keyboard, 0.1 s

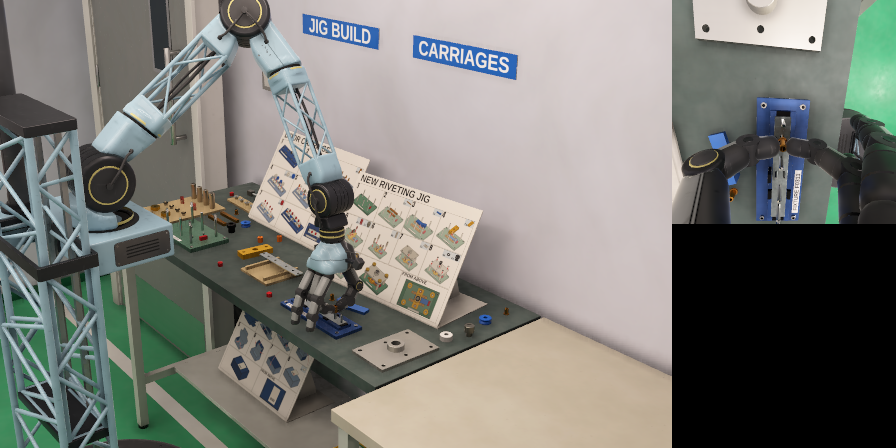R -4 966 1903, 3 99 -11, -79 -4 -61, 6, tips 0 -17 158, 30 95 176, 0 12 160, -30 94 176. Base. Camera 1011, 0 36 93, 100 0 0

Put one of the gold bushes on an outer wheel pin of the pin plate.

> f2 x6
